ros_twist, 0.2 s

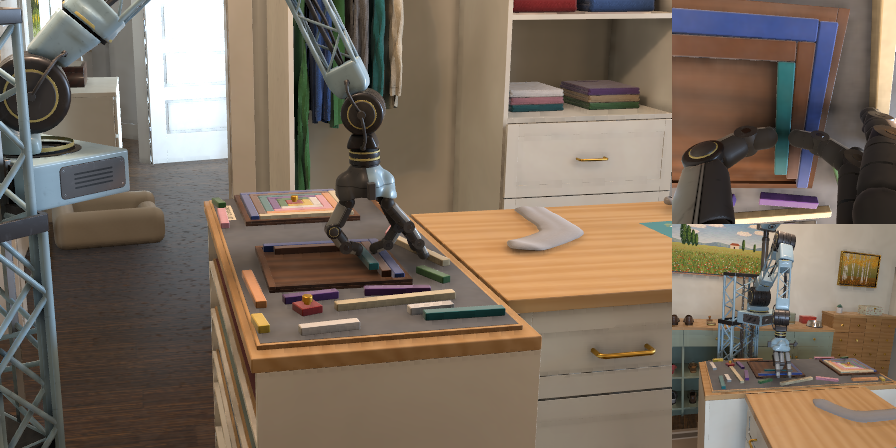R 509 -411 38, 2 -2 -100, 75 -66 3, 12, tips 0 -20 158, 30 105 171, 0 16 160, -30 106 171. Base. Camera -917 -1480 575, 75 60 -26, 63 -78 0

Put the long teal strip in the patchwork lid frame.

twist: {linear: {x: -0.028, y: -0.064, z: 0.075}, angular: {x: 0.00, y: 0.00, z: -0.36}}
gripper: {position: 0.016}
thumb: {thumb_x: 0.000, thumb_y: -0.008, thumb_z: 0.000}
index: {index_x: 0.000, index_y: 0.014, index_z: -0.009}
middle: {middle_x: 0.000, middle_y: 0.009, middle_z: 0.001}
ring: {ring_x: 0.000, ring_y: 0.017, ring_z: -0.010}
cmd_vel: {linear: {x: 0.000, y: 0.000}, angular: {z: 0.00}}
